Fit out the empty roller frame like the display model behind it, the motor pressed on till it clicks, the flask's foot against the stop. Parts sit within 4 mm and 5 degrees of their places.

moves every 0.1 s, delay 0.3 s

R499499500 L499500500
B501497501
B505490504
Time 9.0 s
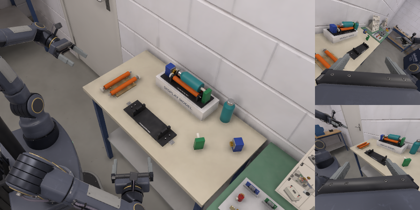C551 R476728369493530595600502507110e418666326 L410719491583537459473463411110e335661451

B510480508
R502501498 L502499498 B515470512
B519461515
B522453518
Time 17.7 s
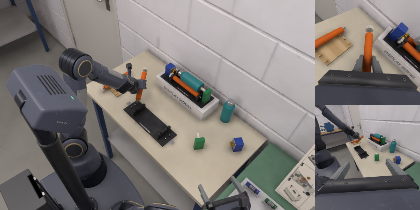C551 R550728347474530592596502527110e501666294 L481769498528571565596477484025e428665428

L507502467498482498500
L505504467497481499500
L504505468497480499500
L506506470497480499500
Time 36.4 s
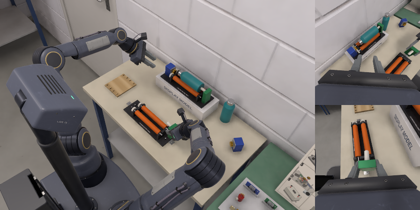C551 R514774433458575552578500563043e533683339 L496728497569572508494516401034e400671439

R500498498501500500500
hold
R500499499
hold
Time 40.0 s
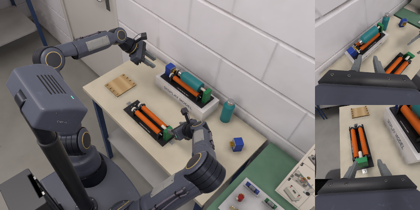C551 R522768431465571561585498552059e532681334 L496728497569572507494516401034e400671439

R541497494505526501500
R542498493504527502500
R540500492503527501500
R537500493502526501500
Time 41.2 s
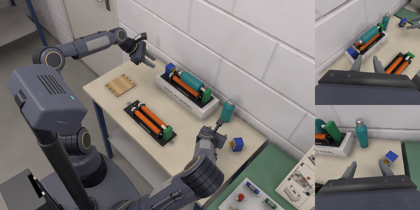C551 R571768424545563563580502440067e529678329 L496728497569572508494516402034e400671439

R525503495498527501500
R523504495498527501500
R522505494499526501500
R521507494499524500500
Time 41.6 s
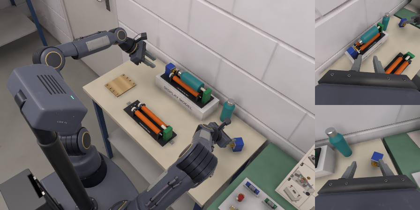C551 R583769422565565539551502414067e527679341 L496728497569572508494516402034e400671439

R518510495499518500500
R512509496500512500500
hold
R500500499500501500500
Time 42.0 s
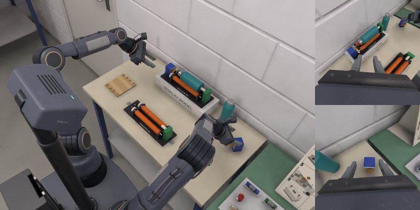C551 R592772420574567512516500401067e528685352 L496728497569572508494516402034e400671439

hold
hold
R503508499
R506518499
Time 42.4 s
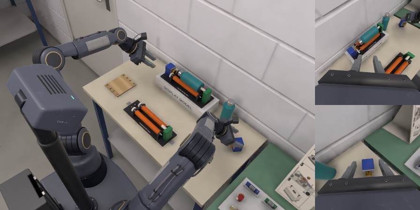C551 R594774419574567506509500400067e529688356 L496728497569572508494516401034e400671439

R507523499
R507523500
R506518499
R504512499
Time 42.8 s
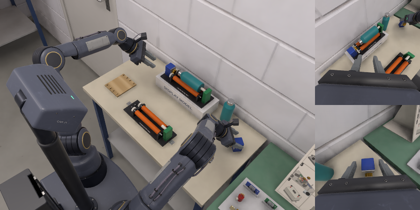C551 R596779420574567506509500400067e530690357 L496728497569572508494516401034e400671439

R501506499
hold
R500499499
R500499499500500500462
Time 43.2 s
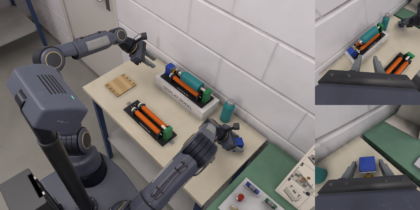C551 R598786420574567507509500400067e533695360 L496728497569572508494516401034e400671439

hold
hold
hold
hold
hold
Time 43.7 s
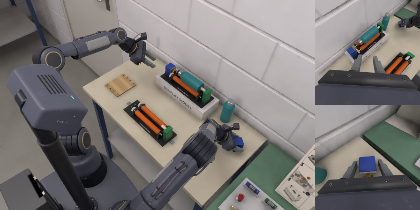C551 R599787420574567507509500400056e533696361 L496728497569572507494516401034e400671439

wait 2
R498488500500499500500
R495477502501497500500
R482467510503491501500
R466465518505483502500
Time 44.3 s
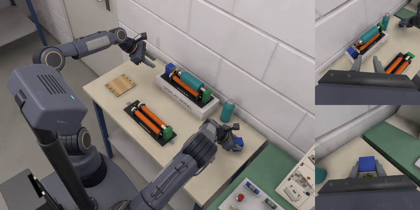C551 R599787420574567507509500400042e533696361 L496728497569572507494516401034e400671439

R455470525506477501500
R449477528507474501500
R448484528508475501500
R445485530509474501500
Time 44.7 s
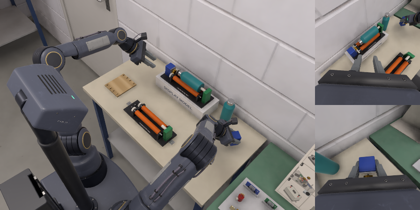C551 R591775424571568519522504403042e529687354 L496728497569572507494516401034e400671439

R444488529508474500500
R444489528508474499500
R442491528508473498500
R442492528507473497500
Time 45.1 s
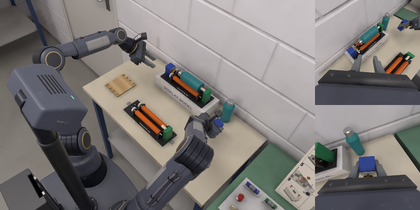C551 R569768437557564551557515419042e525680347 L496728497569572507494516401034e400671439

R442493528505473496500
R441494527504473495500
R440496527503473494500
R440497527502473494500
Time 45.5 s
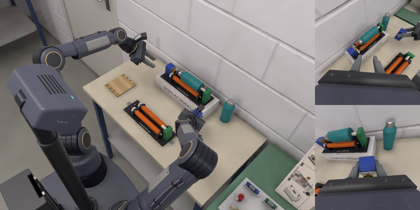C551 R544764450533556576584519449042e529681344 L496728497569572507494516401034e400671439

R440498526500473493500
R441500525499473493500
R443502523497474493500
R443504522496474493500
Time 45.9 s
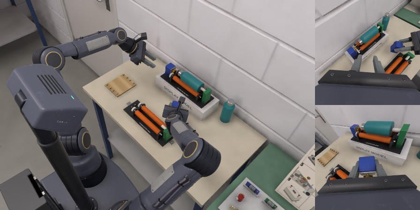C551 R519763461505552585598513486042e532687349 L496728497569572508494516401034e400671439

R442506522495474493500
R444510521495474494500
R447516519495474495500e478521537
R452522516495475496500
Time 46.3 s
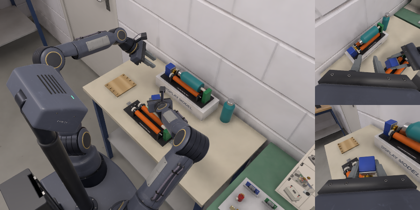C551 R494764472477556579597503525042e523687362 L496728497569572508494516401034e400671439

R467525511497483497500
R479525506498489499500
R492516501499495500500
R496513498
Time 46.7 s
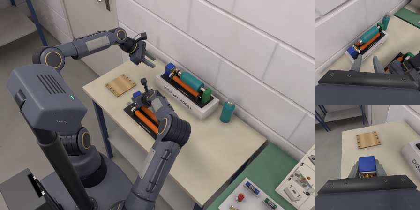C551 R471772481455565561580500560042e512695378 L496728497569572508494516401034e400671439

hold
hold
hold
R499512495500500504500
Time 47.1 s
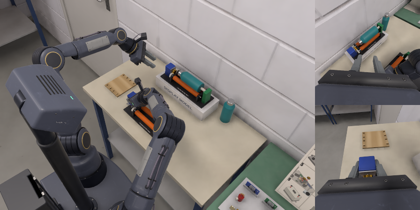C551 R466776483451567556574497568042e509699383 L496728497569572508494516402034e400671439

R499513495501500505500
R499515495
R500517495
R500518495497501503500
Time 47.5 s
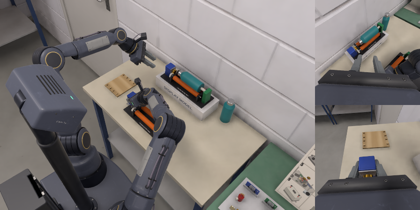C551 R466776484450566556573497568042e510700383 L496728497569572507494516401034e400671440

R502518494
R502520493
R502521493
R503521493
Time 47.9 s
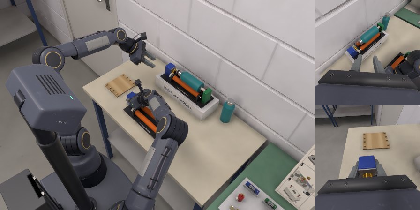C551 R465777484449564558573496568041e512702383 L496728497569572508494516401034e400671440

R504520492
R501497499500500500500
hold
hold
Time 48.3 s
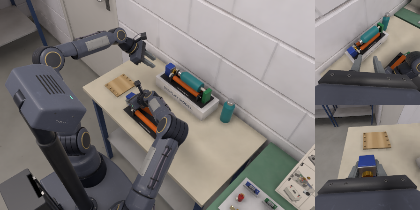C551 R464780484449563558573496569042e513704384 L496728497569572508494516401034e400671440

hold
hold
R500498498
hold
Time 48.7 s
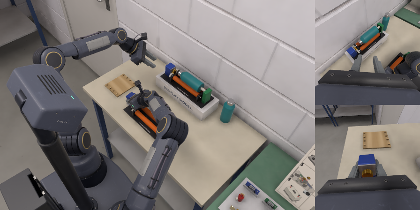C551 R465779485448564557572497569042e512704384 L497728497569572507494516401034e400671439

R498493501 L505493501
R496487503 L511485505
R496481506502501501500 L515479507
R499478509504501503500 L516477508
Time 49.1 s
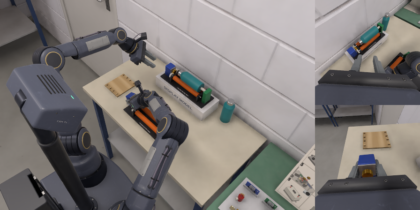C551 R465779484449564557573497569042e512704384 L496727497569572507494516401034e400671439

R509481515506502507500 L516477508
R522488522509503509500 L515479507
R530497524510503511500 L510486504
R531502523511503511500
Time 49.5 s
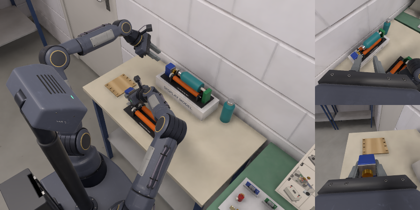C551 R464772488447560560573496568042e511702384 L503718501569572507494516401034e404673443

R530507521511503511500
R528510520510503510500
R526515518509503509500 L500499498
R522519515507503507500
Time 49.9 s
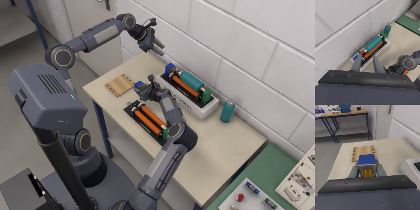C551 R476771499442542570577498564042e521717385 L506714503569572507494516401034e407675446

R514518509504502504500
R507513504
R502510500501500500500
R500509499
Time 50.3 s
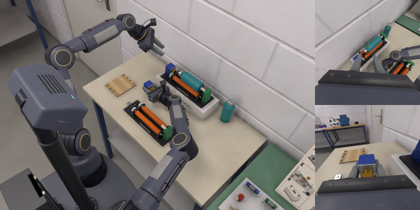C551 R487779507441526576579501561042e526737387 L506714503569572507494516401034e407674446

R500509499
R499508498
R499505498
hold
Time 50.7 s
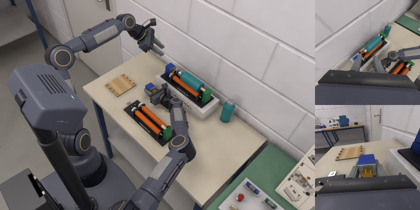C551 R488784508441525577579500561042e524743388 L506714503569572507494516401034e407674446

hold
hold
hold
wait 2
L499498498
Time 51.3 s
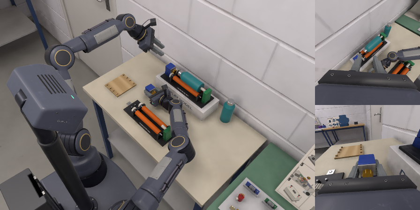C551 R488786508441525577579500561042e524745388 L506714503569572507494516401034e407674446

hold
hold
L500499498
hold
hold
R499500498500500500516
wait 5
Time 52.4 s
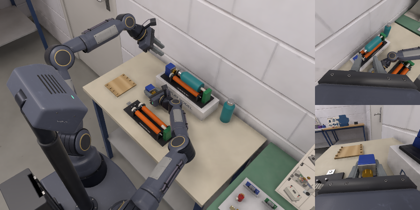C551 R488786508441525577579500561042e524745388 L506714503569572507494516401034e407674446

hold
R500499499497500497500
R500499499493500494500
R500498498490500492500
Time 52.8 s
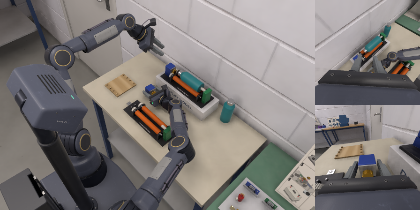C551 R487786508441525577579501561058e524745388 L506714503569572507494516401034e407674446

R500499497489500491500
R501498498488500491500
R500498498488500490500
R500498498488500490500
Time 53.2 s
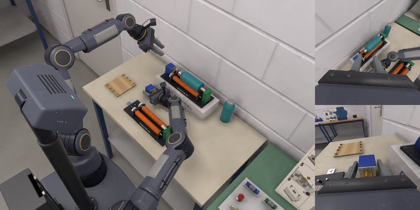C551 R487786508443536574579500561058e521739390 L506714503569572507494516401034e407674446

R501499497488500490500
R501498497489500491500
R500498498490500492500
R500499498493500494500
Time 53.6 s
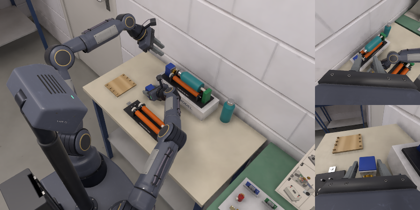C551 R488786507449556565579500561058e512730394 L506714503569572507494516401034e407674446

hold
hold
R500499498500500500472
hold
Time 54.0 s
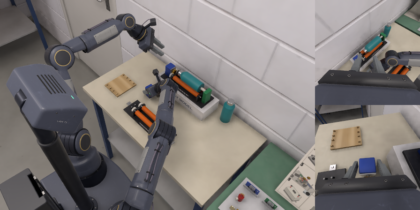C551 R488786507457570556579500561058e503730397 L506714503569572507494516401034e407674446

hold
hold
hold
hold
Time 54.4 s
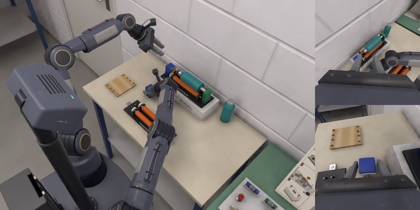C551 R488786507457571556579500561057e503730398 L506714503569572507494516401034e407674446

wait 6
R498487496
R496476494
R487469488501498500500
R478474478501497500500
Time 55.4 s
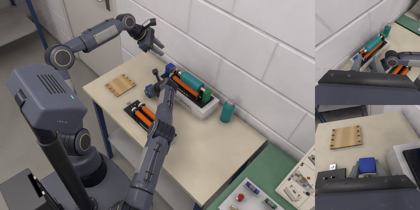C551 R488786507457571556579500561042e503730398 L506714503569572507494516401034e407674446

R471481471500496500500
R470489467500496500500e508465482
R469497466500496500500
R473500467500497500500
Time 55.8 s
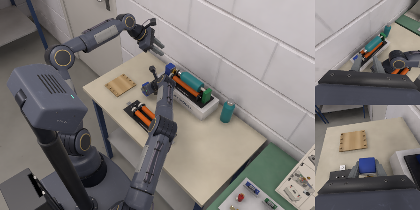C551 R483777502456571555578499563042e505716393 L506714503569572507494516401034e407674446

R479502474
R485503481500499501500
R491506487
R494508490
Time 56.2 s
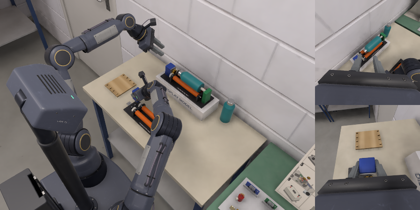C551 R470775489453571553574499567042e507702386 L506714503569572507494516401034e407674446

R497505494
hold
hold
hold
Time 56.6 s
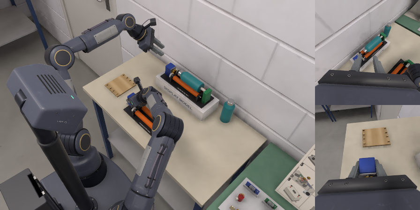C551 R465778483452570553574499567042e508700384 L506714503569572507494516401034e407674446

hold
hold
R500498499
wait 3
R501500498
R501502498
R501504498
R500503499
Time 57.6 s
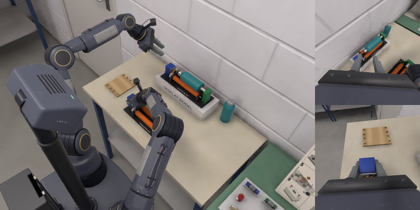C551 R465779483452570553574500567042e508700384 L506714503569572507494516401034e407674446

R500503499
R500503499
R500504498
R499505498
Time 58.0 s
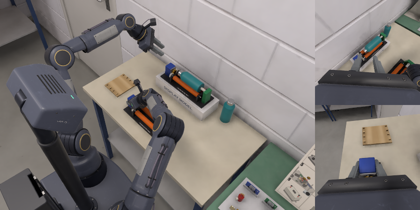C551 R466781483452571553574500567042e509701385 L506714503569572507494516401034e407674446

R499504498
R499503498
R500503498
R500503498
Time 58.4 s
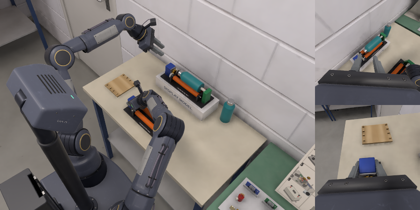C551 R466783483453570553574499567042e509703385 L506714503569572507494516401034e407674446

hold
hold
R499499498
R499497498
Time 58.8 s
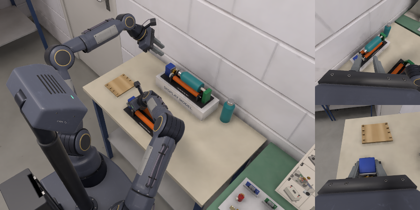C551 R466784483453570553574499567042e509703386 L506714503569572507494516401034e407674446

R499496498
hold
hold
R500498498
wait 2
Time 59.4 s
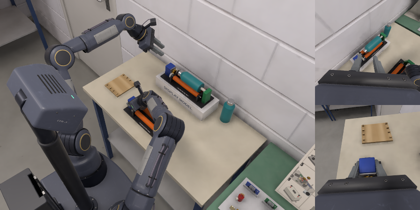C551 R466784483452570553574499567042e509703385 L506714503569572507494516401034e407674446

hold
R500499498500500500516
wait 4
R500499499
R500495498
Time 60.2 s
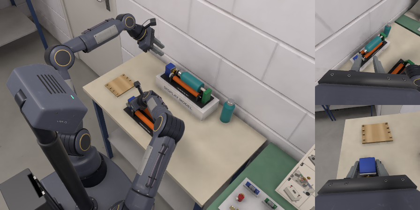C551 R466784483452570553574500567056e509703386 L506714503569572507494516401034e407674446

R501485496
R503476494
R504474494
R508474490500501500500
R518475482500505500500
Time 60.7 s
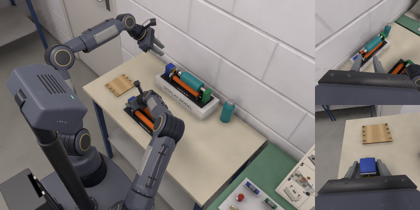C551 R466781482452570553574500567058e509701384 L506714503569572507494516401034e407674446

R528478474500510500500
R535484468500515500500
R539490465500517500500 L501501495500499499500
R541493463500517500500 L505506486501498497500
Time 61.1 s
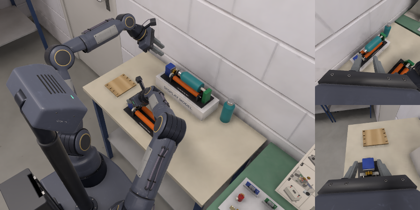C551 R470771478454570554576500565058e510693378 L506714503569572507494516401034e407674446

R542495461500518500500 L511510478502495494500
R542496461499518500500 L517513472503492490500
R541497461499518500500 L520515471504491487500
R541498462500518500500 L521516472504490486500
